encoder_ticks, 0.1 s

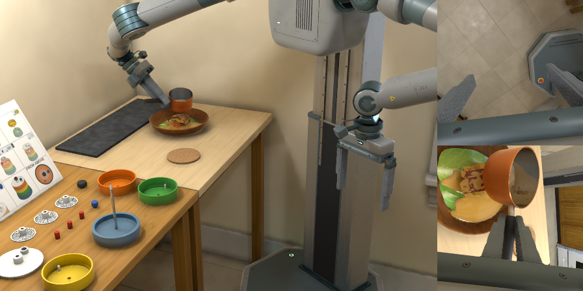R joints 74 19 123 85 -109 -89 65, 273 -542 132, -38 56 -74, -8 78 62, 17. L joints 1 84 -45 141 50 -69 62, 267 405 153, 0 0 -100, 0 -100 0, 128. Torso joints 902. Base. Camera 1279 1197 877, -53 -74 -42, -80 59 -3
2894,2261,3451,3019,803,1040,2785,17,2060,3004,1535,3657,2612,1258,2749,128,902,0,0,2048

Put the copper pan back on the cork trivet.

2908,2140,3457,3065,766,1062,2732,0,2058,3006,1535,3657,2611,1261,2750,128,902,0,0,2048
